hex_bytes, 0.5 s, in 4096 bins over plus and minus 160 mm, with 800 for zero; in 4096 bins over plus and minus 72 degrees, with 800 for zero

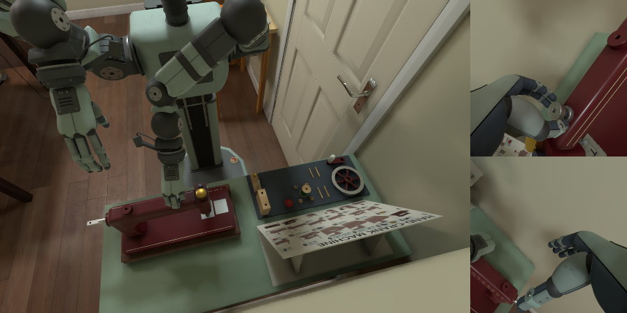R -248 371 261, 0 100 0, 24 0 -97, 81, tips 13 -10 103, 18 89 104, 3 90 105, -11 90 102. L -160 600 255, 0 100 -1, -8 1 100, 31, tips 13 -17 104, 20 -61 105, 5 -61 106, -9 -34 55. Base. Camera 849, 0 85 53, 100 0 0

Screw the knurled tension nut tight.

7FC7FF8008008008000008008008008008008008008008008008008008027FD7FB7F47F980ACAE7EE7AF8008008628018008377F5800800800800800800
